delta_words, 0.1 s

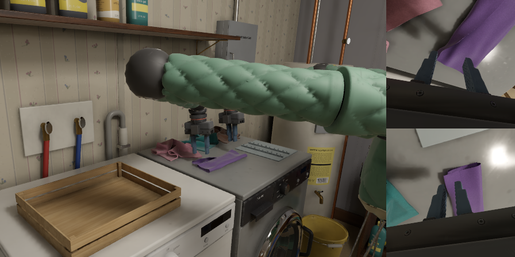R 194 377 1259, 12 99 -10, 72 -16 -67, 16. L 46 390 1113, 12 99 -10, 89 -15 -43, 45. Base. Camera 449, 1 26 97, 100 -4 0

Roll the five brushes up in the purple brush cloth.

R right 7 up 4 away 5 tipaway 1 tipleft 1 open 3 L right 7 up 1 away 3 ccw 8 tipleft 2 open 2 B500500500
